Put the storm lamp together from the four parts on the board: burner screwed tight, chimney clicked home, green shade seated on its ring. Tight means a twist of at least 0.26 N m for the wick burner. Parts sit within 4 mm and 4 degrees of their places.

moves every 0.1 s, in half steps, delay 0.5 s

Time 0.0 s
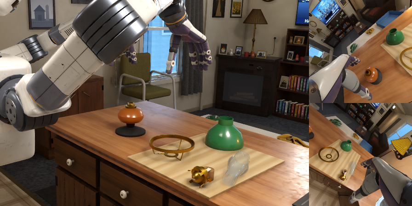C514 R520538502500600500573500569096t515488623i521606624m504606625r487607622l472604602e481507406 L469552617500600500427500431096t515512623i521394624m504394625r487393622l472396602e379542617

hold
B499500497
B496500488
B492500476
B487500464
B483499452
B479498442
B477498436
B475496430
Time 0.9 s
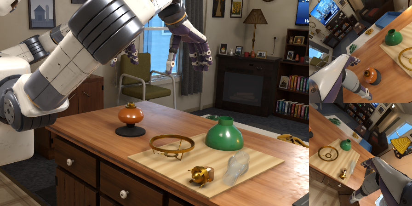C514 R520538500500600500574500568096t515488623i521606624m504606625r487607622l472604602e479507404 L470552616500600500426500432096t515512623i521394624m504394625r487393622l472396602e380542616

B474494425
B472493422
B473491422
B474490424
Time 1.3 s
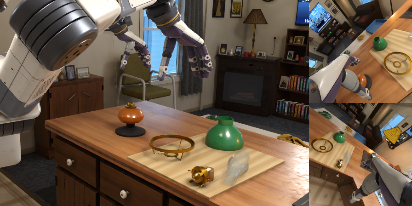C514 R515538471500600500583500555096t515488623i521606624m504606625r487607622l472604602e463507387 L484552594500600500416500445096t515512623i521394624m504394625r487393622l472396602e393542610

B476489427
B479488432
B482489441
B485490449
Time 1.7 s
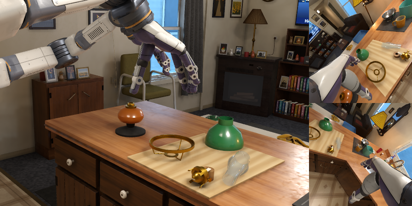C514 R501538431500600500594500535096t515488623i521606624m504606625r487607622l472604602e432507361 L499552557500600500406500465096t515512623i521394624m504394625r487393622l472396602e414542595

B489491459
B492494470
B495497482
hold
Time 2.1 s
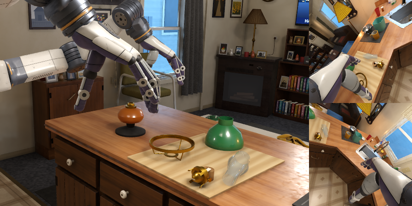C514 R482538395500600501599500514096t515488623i521606624m504606625r487607622l472604602e398507342 L506551519500600500401500486096t515512623i521394624m504394625r487393622l472396602e431542573

hold
hold
hold
hold
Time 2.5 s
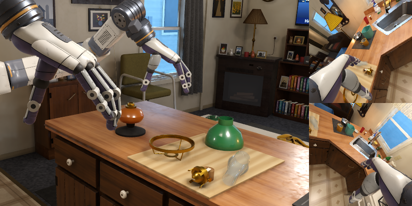C514 R470538378500600501600500504096t515488623i521606624m504606625r487607622l472604602e377507333 L508551499500600500400500496096t515512623i521394624m504394625r487393622l472396602e440542558

hold
Lm500503500
Li498500500m500520498r500513502l500503502
Li496500500m500547483r500546492l502524507
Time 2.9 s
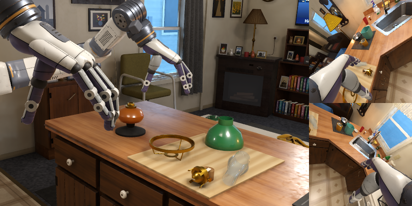C514 R469538377500600500600500503096t515488623i521606624m504606625r487607622l472604602e376507333 L508552498500600500400500497096t515512623i521394624m504394625r487393622l472396602e441542557

Li495500500m502555459r502561468l506556494
Lm502538455r503548450l507560465
Li498500500m502514469r502519456l504536454
Ll501507468
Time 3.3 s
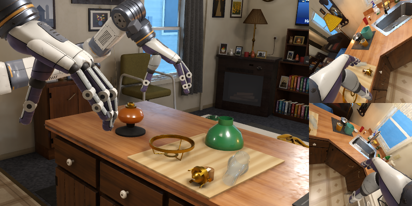C514 R469537377500600500600500502096t515488623i521606624m504606625r487607622l472604602e376507333 L508552497500600500400500497096t515512623i521394624m504396625r487394622l472396602e441542557

Lm500500496l500499487
Lt500498501i500502501r500500497l501499495
L503516519500504500500t500488501i500511501
L506536543500508500500i500512501
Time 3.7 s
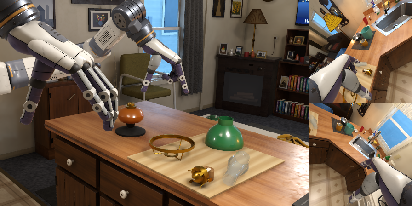C514 R469538377500600500600500502096t515488623i521606624m504606625r487607622l472604602e376507333 L508552497500600500400500497072t515512623i516395624m506454587r489457590l477453595e441542557

L508554570500512500500t500487501i500512498
L510564584500514500500i500512489
L512570589500516500500t500497497i500507492
L512572587500516500500t500494492i500504492
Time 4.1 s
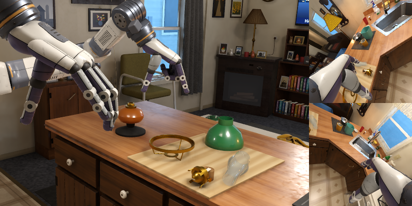C514 R469538377500600500600500502096t515488623i521606624m504606625r487607622l472604602e376507333 L508552498500600500400500498070t515511623i515396624m506456575r490460567l479461561e441542557

L512570585500516500500t500496493
L512570589500516500500t499497493e453530546
L512570589500516500500t500498497i500501500
L512570589500514500500t500500499i500499500
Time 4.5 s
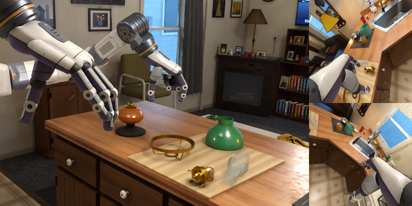C514 R469537377500600500600500502096t515488623i521606624m504606625r487607622l472604602e376507333 L510563512500600500400500506045t515496625i515416619m506456574r490460566l479461560e435549567

L512572587500516500500t500499497
L514570589500516500500
L514572589500516500500
L512570589498516500500
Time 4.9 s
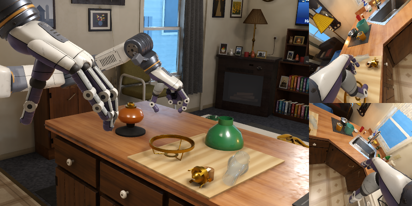C514 R469538377500600500600500502096t515488623i521606624m504606625r487607622l472604602e376507332 L513578530500600501402500518039t515491616i515418614m506456574r490460566l479461560e426558577

L512570587500514500500
L512570589500514498500
L511566580500516498500
L510556572500514498500
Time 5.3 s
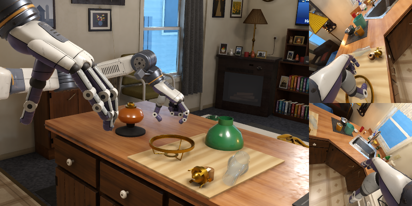C514 R469538377500600500600500502096t515488623i521606624m504606625r487607622l472604602e376507332 L515592548499600500404499529038t515490613i515417614m506456574r490460566l479461560e419564583

L508538546
L503518521502504500500
hold
L498498498500500500500
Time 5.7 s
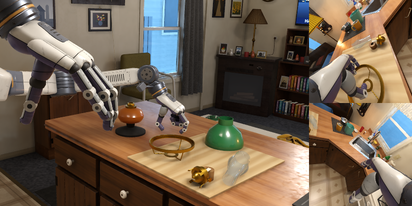C514 R469537377500600500600500502096t515488623i521606624m504606625r487607622l472604602e376507332 L518607566500600500408500539038t515489613i515417614m506456574r490460566l479461560e416569584

hold
L500500500
hold
hold
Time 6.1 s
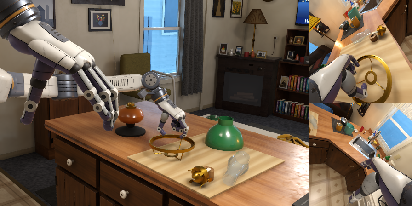C514 R469538377500600500600500502096t515488623i521606624m504606625r487607622l472604602e376507333 L519614574500600500410500545038t515489613i515417614m506456574r490460566l479461560e418572582

L502498500
hold
hold
hold
L498524500e498504502
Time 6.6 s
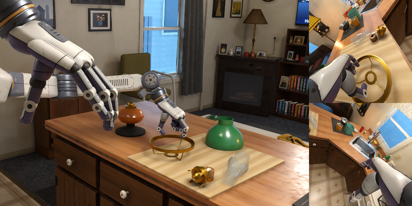C514 R469538377500600500600500502096t515488623i521606624m504606625r487607622l472604602e376507333 L519613574500600500410500544038t515489613i515417614m506456574r490460566l479461560e418572582

L498548500e494510501
L498562500
L498558500
L498552498
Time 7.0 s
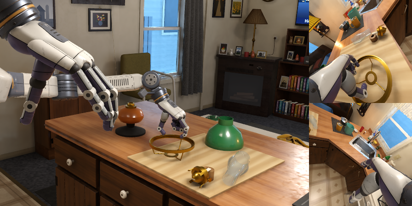C514 R469538377500600500600500502096t515488623i521606624m504606625r487607622l472604602e376507333 L519613574500600500410500544038t515489613i515417614m506456574r490460566l479461560e418572582

L498540500
L500530500
L500528500502498500500
L500516500
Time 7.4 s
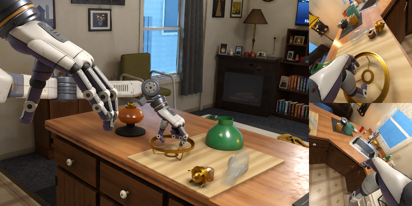C514 R469538377500600500600500502096t515488623i521606624m504606625r487607622l472604602e376507333 L519622574500600500410500544038t515489613i515417614m506456574r490460566l479461560e417574582

hold
Lt500500501i499501501
hold
hold
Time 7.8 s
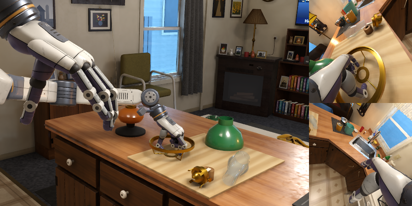C514 R469537377500600500600500502096t515488623i521606624m504606625r487607622l472604602e376507333 L519630574500600500410500544038t515489613i515417614m506456574r490460566l479461560e417577581

L500512502t502494494i501505494
hold
Li501505495
Lt500496498i499499501
Lt500499500i500499500
Lt500496500i501504499m500500499r500500499l500500498
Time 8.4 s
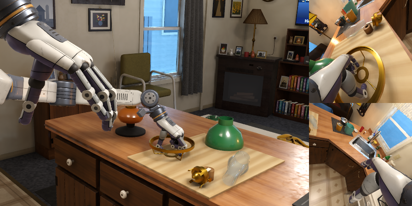C514 R469538377500600500600500502096t515488623i521606624m504606625r487607622l472604602e376507333 L519630574500600501410500544038t514490613i515417614m506456574r490460566l479461560e417578581

L500496500t500497500i501505498m500500497r500500498
L502490500t500496498i501506498r500500497l500500497
L502478500t500495498m500500497
L500470498t501493498i501507498m500500498r500499498l500499498
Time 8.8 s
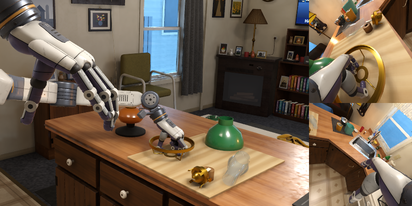C514 R469538377500600500600500502096t515488623i521606624m504606625r487607622l472604602e376507333 L519632574500600501410499544030t516484607i516422608m506456574r490460566l479461560e417578580

L498462500i501508498m500500498r500499498
L500458500t501493498i501509498m500500498l501500498
L500466502
L500482500t500491497i501510497m500500498r500499498l501500499
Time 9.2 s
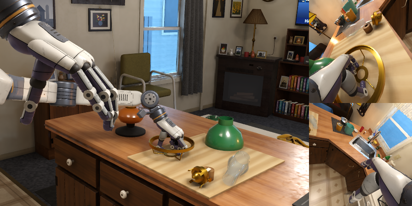C514 R469538377500600500600500502096t515488623i521606624m504606625r487607622l472604602e376507333 L519631574500600501410499544029t516484608i516422608m506456572r490460564l478461558e417578581

hold
Lt500490497i502512496l500499499
hold
Lt501489497i502514496m500500498r500500499l500500499
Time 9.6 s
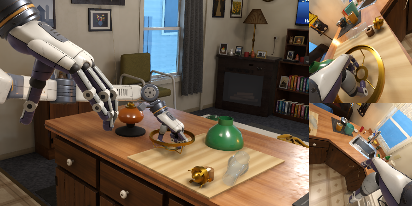C514 R469537377500600500600500502096t515488623i521606624m504606625r487607622l472604602e376507333 L519624574500600501410500544029t516483607i516422608m506456569r490459561l478460556e417575582

hold
Lt501488496i502515495r500499498l500500499
L498502500
Lt501486496i502516495m500499499l500499499
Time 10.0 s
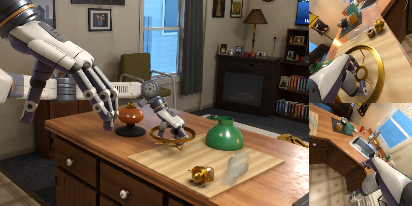C514 R469538377500600500600500502096t515488623i521606624m504606625r487607622l472604602e376507333 L519622574500600501410499544029t516482607i516421608m506456567r490458560l479460555e417574582

L500500500
Lt501485495i503517494m501499498r500500499l500499499
hold
L497496504
L485482520500496500500
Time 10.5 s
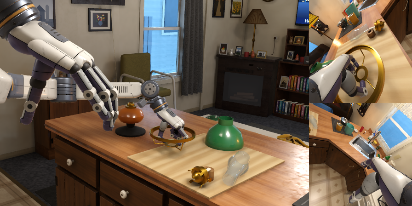C514 R469538377500600500600500502096t515488623i521606624m504606625r487607622l472604602e376507333 L518622574500600501410499544029t516482608i516421608m506456566r490458558l478459553e417575582

L472466542500492500500t502484495i503518494r500499499l501500499
L461452561498490500500
L454442570498488500500
L451438574500486500500
L451440574500486500500e453466530
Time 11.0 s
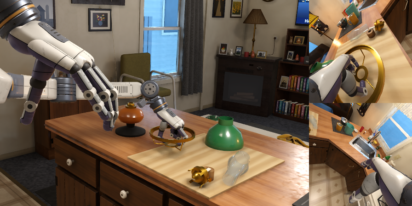C514 R469538377500600500600500502096t515488623i521606624m504606625r487607622l472604602e376507333 L518622574500600501410499543029t516482608i516421608m507455563r490458557l478458552e417575582

L453442574500486500500
L451444576500484500500
L449448578500480500500
L448456580500478500500
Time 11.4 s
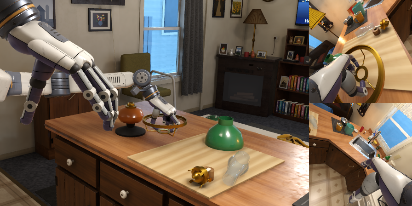C514 R469537377500600500600500502096t515488623i521606624m504606625r487607622l472604602e376507333 L510611587500600500407500536029t516482608i517421608m507455563r490457556l479458551e409571588

L446462583500474500500
L446468583500474502500
L443476587500480502500
L445484587500486500500
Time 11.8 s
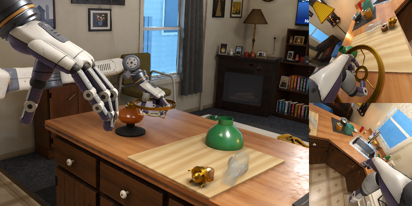C514 R469538377500600500600500502096t515488623i521606624m504606625r487607622l472604602e376507333 L500600602500600500403500526029t516482608i517421608m507455563r490457556l479458551e400565593

L443492589500492500500
L446502583
L459520563
L477538537
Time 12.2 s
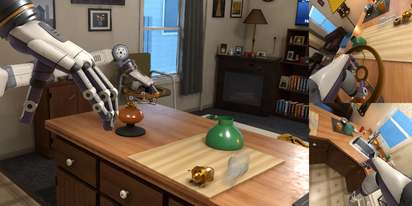C514 R469537377500600500600500502096t515488623i521606624m504606625r487607622l472604602e376507333 L489592620500600500400500508029t516482608i517421608m507455563r490457556l479458551e391561596

L490530517
hold
L500500500
hold
